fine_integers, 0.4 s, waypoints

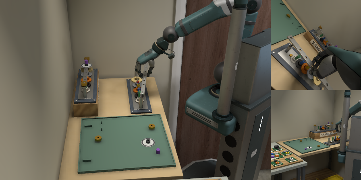R 334 271 930, 13 -8 -99, 57 82 1, 14, tips 14 31 125, 25 62 126, 6 59 126. Base. Camera -689 1231 1641, 65 -57 -49, -66 -75 0
33419,27075,92998,8999,28553,-615,1401,1424,3143,12475,2451,6238,12585,616,5850,12577,0,0,0

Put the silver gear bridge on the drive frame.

34384,25682,92674,9273,28359,-838,16,1679,4629,12005,2315,5629,12391,567,5072,12251,0,0,0
